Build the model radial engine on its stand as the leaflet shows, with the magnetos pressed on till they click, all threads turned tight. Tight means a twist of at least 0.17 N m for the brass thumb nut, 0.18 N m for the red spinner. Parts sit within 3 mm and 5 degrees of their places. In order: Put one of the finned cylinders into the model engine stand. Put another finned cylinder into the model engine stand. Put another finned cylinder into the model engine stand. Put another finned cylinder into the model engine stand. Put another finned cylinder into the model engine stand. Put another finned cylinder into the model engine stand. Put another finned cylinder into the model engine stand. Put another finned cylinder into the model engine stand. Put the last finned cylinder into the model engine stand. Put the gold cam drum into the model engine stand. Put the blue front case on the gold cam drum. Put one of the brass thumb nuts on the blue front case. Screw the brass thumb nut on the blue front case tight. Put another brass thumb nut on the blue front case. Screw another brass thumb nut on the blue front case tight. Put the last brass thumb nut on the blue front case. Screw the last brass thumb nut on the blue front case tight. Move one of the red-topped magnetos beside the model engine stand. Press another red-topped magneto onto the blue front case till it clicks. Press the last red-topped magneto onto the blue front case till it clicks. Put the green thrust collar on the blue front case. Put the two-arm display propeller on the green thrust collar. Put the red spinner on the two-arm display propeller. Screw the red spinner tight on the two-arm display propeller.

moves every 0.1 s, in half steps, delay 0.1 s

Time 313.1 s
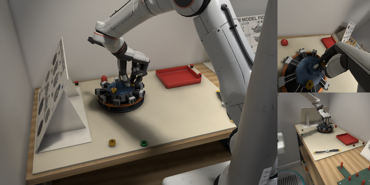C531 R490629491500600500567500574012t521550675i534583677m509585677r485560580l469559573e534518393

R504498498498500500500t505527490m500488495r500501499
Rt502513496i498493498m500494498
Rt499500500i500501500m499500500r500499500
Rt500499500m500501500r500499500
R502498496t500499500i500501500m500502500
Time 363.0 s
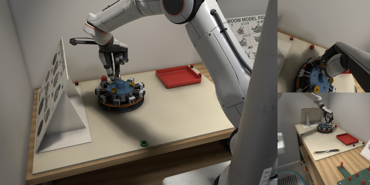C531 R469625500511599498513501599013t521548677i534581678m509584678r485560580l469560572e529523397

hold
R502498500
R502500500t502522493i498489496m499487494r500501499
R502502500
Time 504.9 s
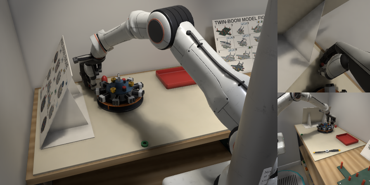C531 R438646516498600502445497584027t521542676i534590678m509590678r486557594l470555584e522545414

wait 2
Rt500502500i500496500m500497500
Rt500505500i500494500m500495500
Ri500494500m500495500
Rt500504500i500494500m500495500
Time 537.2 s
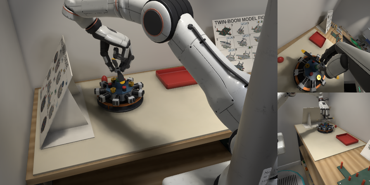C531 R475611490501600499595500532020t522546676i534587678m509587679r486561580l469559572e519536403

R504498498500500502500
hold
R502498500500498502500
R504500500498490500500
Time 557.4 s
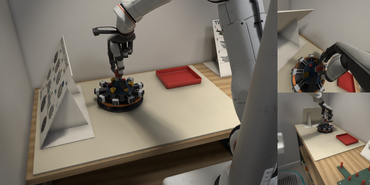C531 R474613494500600499469501595047t518531676i533599678m509599678r486557594l470555585e546510386

R470500535t505503500
R492498544t502505500
R518498545t500507499
R539498530t497506499
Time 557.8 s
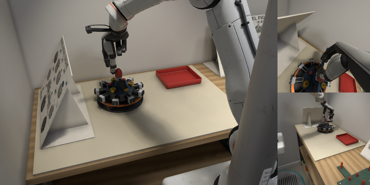C531 R469613501501600498469502595047t527531677i533599678m509599678r486557594l470555585e541514392

R554498509t493504499
R551498482t491499500
R534500460t493494501
R510502450t494490502
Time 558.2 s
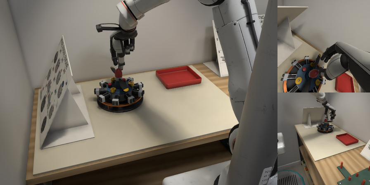C531 R478613501500600499469501595036t521542675i533599678m509599678r486557594l470555585e545513391

R486500455t499491502
R477500469t502492501
R487500485t504496501
Rt503499500
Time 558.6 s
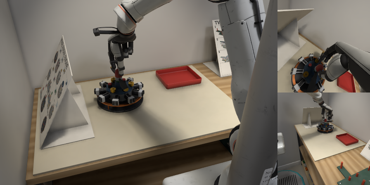C531 R476614493500600499469501595047t518531677i533599678m509599678r486557594l470555585e547510386

R504498498t502502500
Rt502503499
R496504498
R486514499t501502500
R478518503
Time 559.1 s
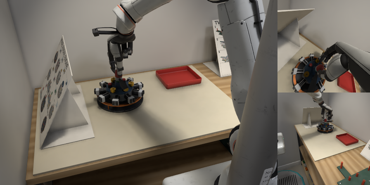C531 R475614493501600499469501595046t521532677i533599678m509599678r486557594l470555585e546510386

R476510507t501504500
R479502515t501507499
R485498523t501508499
R487498511
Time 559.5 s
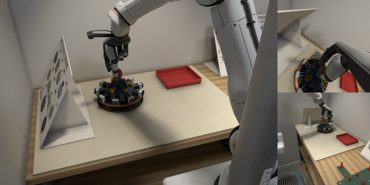C531 R470617495501600498469502595049t522529677i533599678m509599678r486557594l470555585e543513389

R489498483t499509499
R516496465t498506499
R562494467t499499500
R574498491t499497500
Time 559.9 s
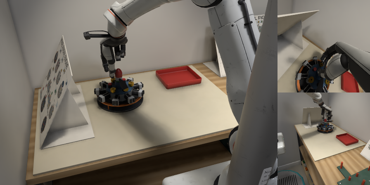C531 R469617493501600499469501595040t522538676i533599678m509599678r486557594l470555585e543512388

R545498524t499496500
R509500526
R488500505
R476498489
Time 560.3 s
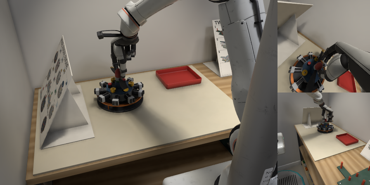C531 R478617495500600499469501595046t521532676i533599678m509599678r486557594l470555585e547510387

R472498489t503503500
R472498497t504504500
R472498507t505505500
R475496515t504507500
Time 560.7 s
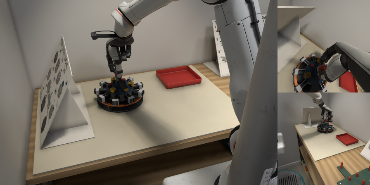C531 R473617493501600499469502595048t519529677i533599678m509599678r486557594l470555585e544511387

R483496523t502508500
R488496509t501508499
R489498481t499507499
R514496467t498503499
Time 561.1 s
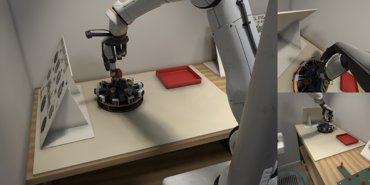C531 R468617496501600498469502595043t524535677i533599678m509599678r486557594l470555585e541514390

R564496469t498498500
R576498492t498496500
R543498522
R507500526
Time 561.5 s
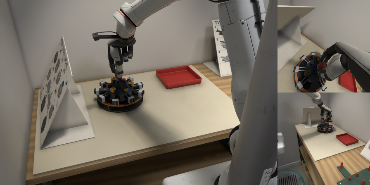C531 R477616492500600500469500595042t522536676i533599678m509599678r486557594l470555585e547509385

R488500505
R478498489
R472498489
R470498499t504504500
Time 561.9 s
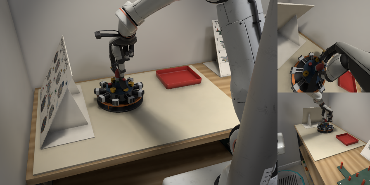C531 R476617494501600499469502595047t518531677i533599678m509599678r486557594l470555585e546511387

R472496509t504505500
R475496515t504507500
R483496523t502509499
R488496509t500509499
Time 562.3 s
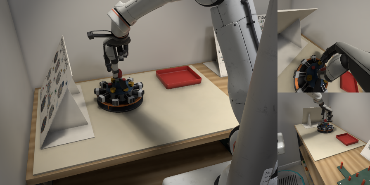C531 R470617495501600499469502595048t523530677i533599678m509599678r486557594l470555585e543513389

R489498481
R516496465t498503499
R562496469t498497500
R574498491t498496500
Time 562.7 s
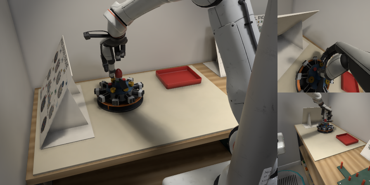C531 R469617493501600499469501595040t523538676i533599678m509599678r486557594l470555585e543512388

R545498522
R507500526t500498500
R488500505
R478498489
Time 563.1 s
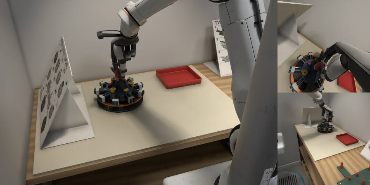C531 R478617495500600499469501595045t521532676i533599678m509599678r486557594l470555585e547510387

R472498489t503503500
R470496499t503504500
R472496509t504505500
R475496515t503507500
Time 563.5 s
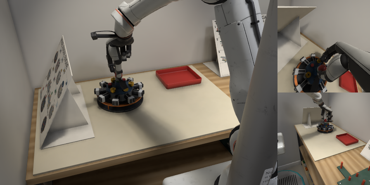C531 R473617493501600499469502595049t520529677i533599678m509599678r486557594l470555585e544511387

R483496521t502509499
R487496511t501509499
R489498483t499508499
R514496465t498505499
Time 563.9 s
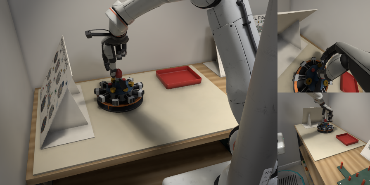C531 R468617496501600498469502595043t524534677i533599678m509599678r486557594l470555585e541514390

R562496467t498498500
R574498491t498496500
R545498524t498495500
R509500528
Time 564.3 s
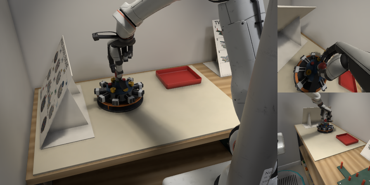C531 R477616491500600500469500595042t522536676i533599678m509599678r486557594l470555585e547509385

R488500505t500499500
R476498489
R472498489t504503500
R472498497t504505500
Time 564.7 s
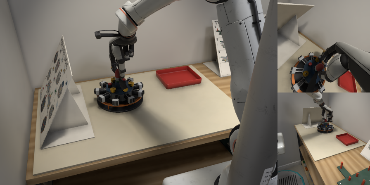C531 R476617494501600499468502595047t518530676i533599678m509599678r486557594l470555585e546511387

R472496507t505506500
R475496515t505508500
R481496523t504510499
R485496511t502510499
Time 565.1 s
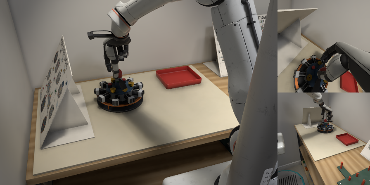C531 R470617495501600499469502595049t522528677i533599678m509599678r486557594l470555585e543513389

R489498481t499508498
R514496465t498503499
R562494469t497497500
R573498481t498495501
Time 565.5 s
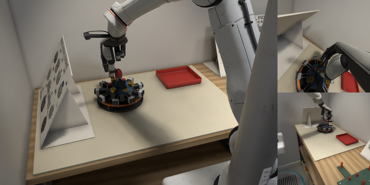C531 R469617493501600499469501595039t524539676i533599678m509599678r486557594l470555585e543512388

R544498492
Rt499498500
hold
hold
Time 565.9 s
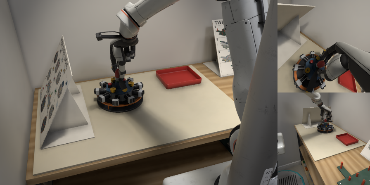C531 R478616491500600499469501595043t522534677i533599678m509599678r486557594l470555585e548509384

R505498518
R504498534
R495500520
R482498493
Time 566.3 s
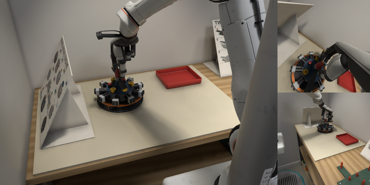C531 R479617495501600499469502595045t521533676i533599678m509599678r486557594l470555585e547510387

R475496487
R470496493t503504500
R472496503t504505500
R471496511t505507500
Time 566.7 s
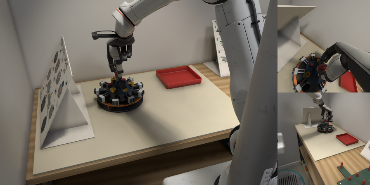C531 R474617493501600499469502595049t518529677i533599678m509599678r486557594l470555585e545511387

R477498519t506510499
R485496519t503511499
R488496497
R495496470t499506499
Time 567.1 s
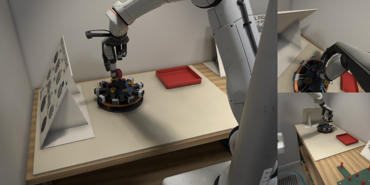C531 R469617497501600498469502595044t525534677i533599678m509599678r486557594l470555585e542514390

R538496464t498499500
R575496477t498496500
R566498507t498495500
R525500529
